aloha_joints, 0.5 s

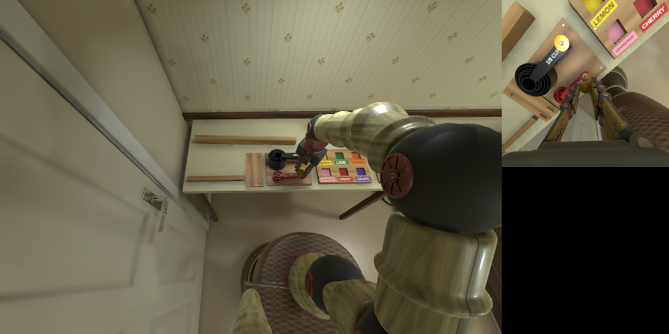R joints -3 -18 60 99 0 40 -142, 434 22 105, -1 -1 -100, -57 -82 1, 23. Torso joints 253. Camera 38 198 865, 46 4 -89, 10 -100 0
[-0.055, -0.317, 1.044, 1.725, -0.005, 0.698, -2.474, 0.17, 0.253]

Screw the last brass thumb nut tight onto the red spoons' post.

[-0.037, -0.277, 1.058, 1.697, -0.006, 0.671, -2.492, 0.10, 0.253]
